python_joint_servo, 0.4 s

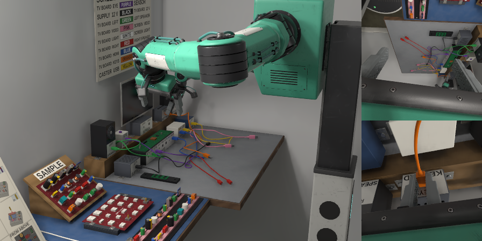R joints 42 46 -45 54 61 -55 -1, 705 -550 114, 37 -1 -93, 0 100 -1, 14. L joints 58 90 -66 134 108 -63 -60, 374 307 389, 4 -51 -86, 99 -10 10, 110. Torso joints 850. Base. Camera -228 1705 803, 34 -89 -29, -93 -36 1
right.servo_j([0.726, 0.799, -0.786, 0.949, 1.059, -0.963, -0.016])
right.gripper.move(0.014)
left.servo_j([1.021, 1.578, -1.152, 2.333, 1.878, -1.096, -1.052])
left.gripper.move(0.110)
torso.move(0.850)
base.move(0.000, 0.000, 0.000)

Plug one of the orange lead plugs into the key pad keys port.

right.servo_j([0.715, 0.812, -0.784, 0.978, 1.052, -0.967, 0.005])
right.gripper.move(0.029)
left.servo_j([1.021, 1.583, -1.152, 2.337, 1.880, -1.093, -1.054])
base.move(0.001, 0.000, 0.003)
